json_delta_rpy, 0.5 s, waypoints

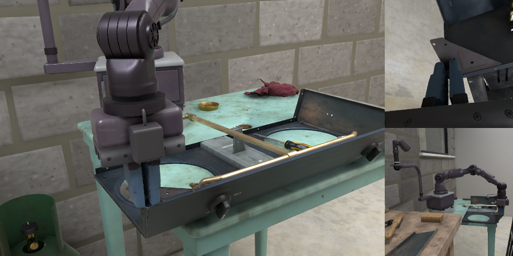R 548 -26 93, 0 0 -100, -21 98 0, 7. Camera 960 -32 307, -93 16 -32, 18 98 -4

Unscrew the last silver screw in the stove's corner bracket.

{"arm": {"position": {"x": 0.1, "y": 0.1, "z": 0.1}, "rotation": {"roll": -0.1, "pitch": 0.0, "yaw": 53.5}, "grip": 0.06}}
